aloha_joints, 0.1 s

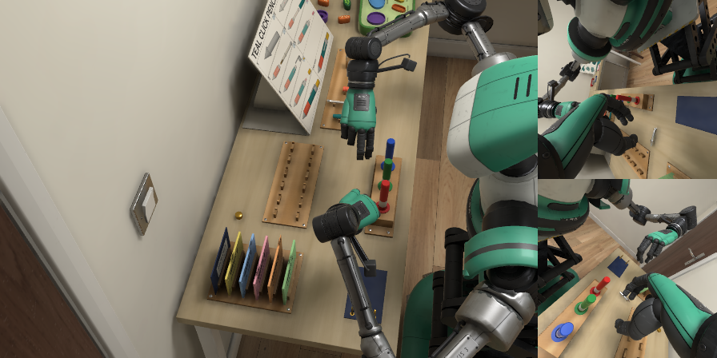R joints -44 114 80 120 135 -69 -44, 404 -120 187, 0 4 -100, -10 99 4, 45, tips 15 17 124, 24 76 125, 6 77 125, -10 40 66, -22 39 60. L joints 82 58 -43 123 121 -84 -75, 406 98 172, 31 -29 -90, 67 74 -1, 24, tips 15 -27 125, 23 -66 125, 6 -66 126, -10 -41 66, -22 -39 59. Torso joints 128. Base. Camera 352 859 1298, 18 -60 -78, -98 -21 -6
[1.424, 1.013, -0.749, 2.145, 2.113, -1.462, -1.310, 0.25, 0.015, -0.027, 0.125, 0.023, -0.066, 0.125, 0.006, -0.066, 0.126, -0.010, -0.041, 0.066, -0.022, -0.039, 0.059, -0.771, 1.981, 1.403, 2.102, 2.360, -1.209, -0.770, 0.47, 0.015, 0.017, 0.124, 0.024, 0.076, 0.125, 0.006, 0.077, 0.125, -0.010, 0.040, 0.066, -0.022, 0.039, 0.060, 0.128, 0.000, 0.000, 0.000]

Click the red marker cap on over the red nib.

done
